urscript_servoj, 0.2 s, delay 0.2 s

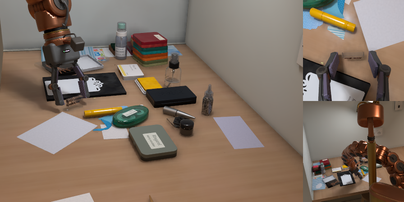R joints -61 13 -21 21 11 19 103, 242 497 778, 37 -13 -92, -34 -94 0, 58. Torso joints 485. Camera 833 -217 1236, -41 79 -45, 87 49 5
servoj([-1.0708, 0.2322, -0.3695, 0.3664, 0.1920, 0.3283, 1.7896])
rq_move(101)
set_torso([0.485])

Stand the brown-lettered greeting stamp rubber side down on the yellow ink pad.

servoj([-1.1196, 0.2255, -0.1398, 0.3967, 0.1573, 0.2906, 1.5386])
